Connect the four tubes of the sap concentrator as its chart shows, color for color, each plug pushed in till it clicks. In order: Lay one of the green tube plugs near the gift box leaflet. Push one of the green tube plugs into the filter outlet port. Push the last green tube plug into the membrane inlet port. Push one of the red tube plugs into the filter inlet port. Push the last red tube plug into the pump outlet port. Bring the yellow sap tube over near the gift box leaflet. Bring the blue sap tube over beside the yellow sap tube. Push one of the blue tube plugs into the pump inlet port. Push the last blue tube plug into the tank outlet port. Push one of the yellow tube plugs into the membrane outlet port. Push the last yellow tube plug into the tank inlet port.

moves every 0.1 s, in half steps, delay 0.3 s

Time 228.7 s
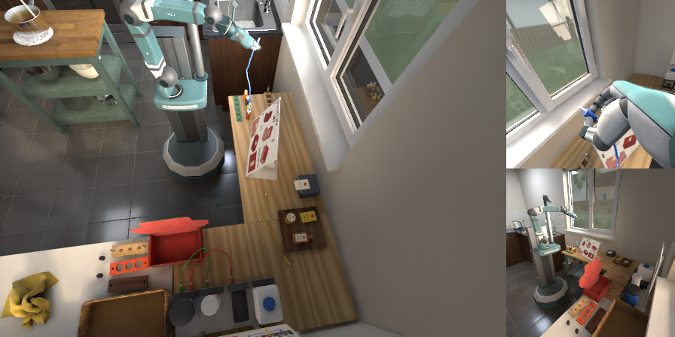C563 R512678496565562544551507414002t517534606i519557607m506545562e375657514

R475502400499524498500
R474500401499524498500
R472502402499524498500
R468504403498524496500
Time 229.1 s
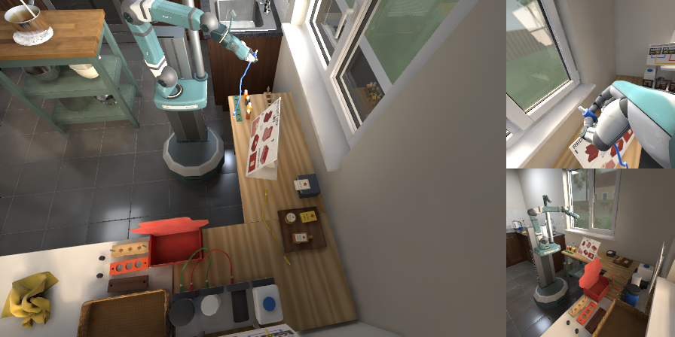C563 R508679476572562533536507407002t517534606i519557607m506545562e376657516

R464504404497524495500
R462504405496524493500
R463506406495524491500
R464506413494522489500
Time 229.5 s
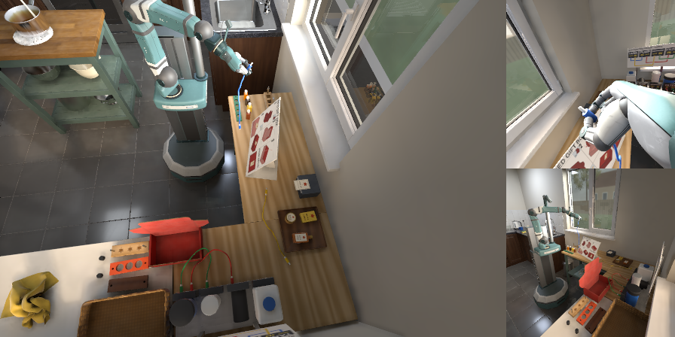C563 R502679456578560520520506402002t517534606i519557607m506545562e377657518

R465506419493520490500
R469504430494516494500t502509496
R475504441498514496500
R482502453499510498500
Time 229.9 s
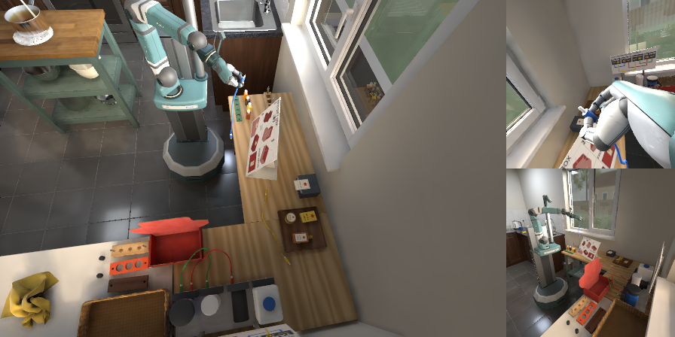C563 R495680438584554505505501400002t517534606i519557607m506545562e379657519

R486500466499508498500
R490500481
hold
hold
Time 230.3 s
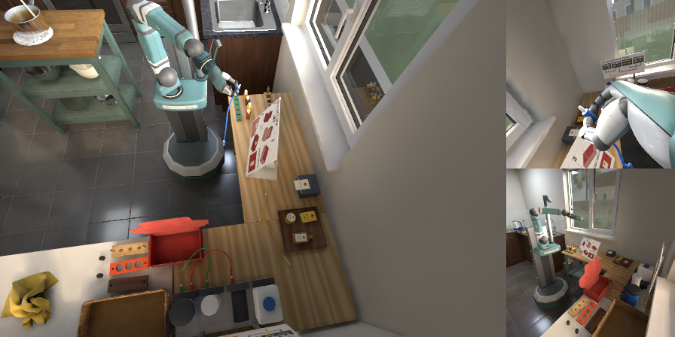C563 R491681428585553498498500400002t518534606i519557607m506545562e381657518

hold
hold
hold
hold
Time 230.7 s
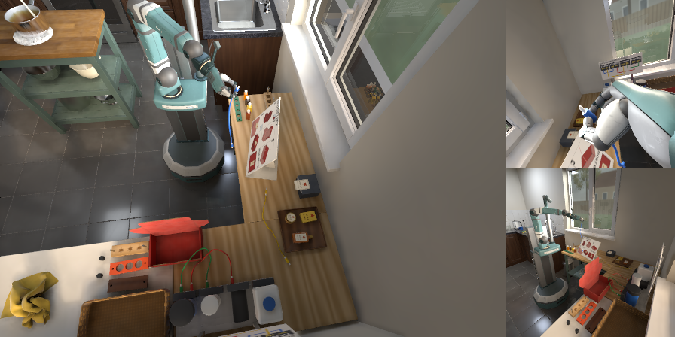C563 R491681427585553497497500400002t518534606i519557607m506545562e381657518

B502500500
B507500500
B515500501
B523500502
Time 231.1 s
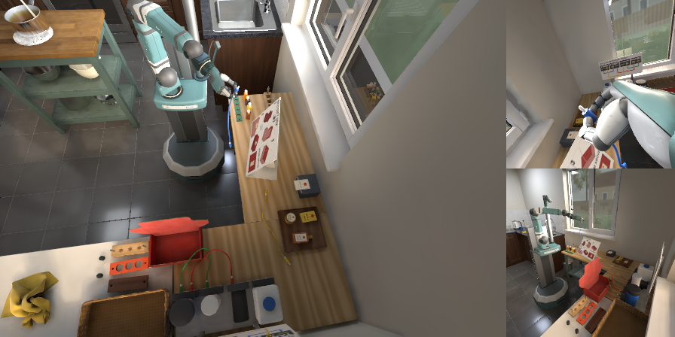C563 R491681427585553497497500400002t518534606i519557607m506545562e381657518

B531500503
B539500504
B546500505
B552500506
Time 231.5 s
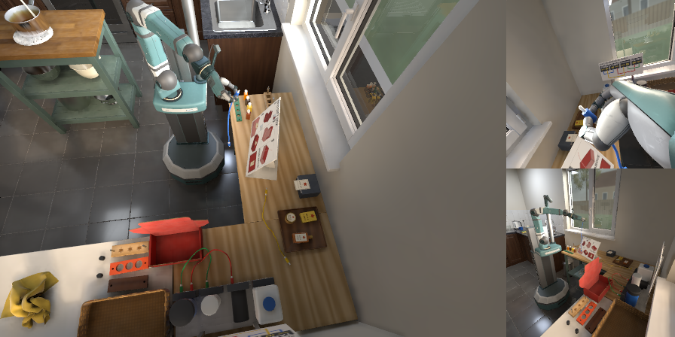C563 R492681418585553497497500400002t519534606i519557607m506545562e382657509

B558501506
B562501507
B566500505
B568500505
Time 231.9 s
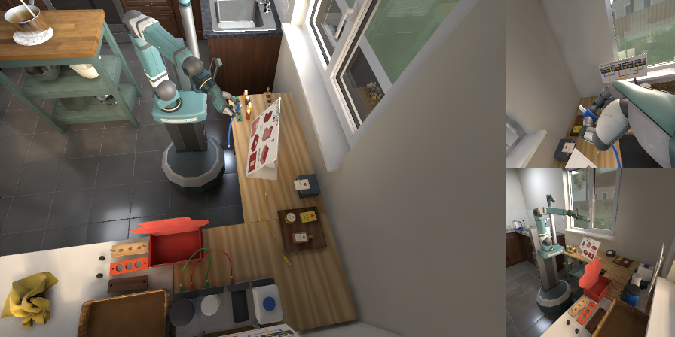C563 R495681398585553499499500400002t519534606i519557607m506545562e384657487

B570501507
B571501507
B571500505
B569500505
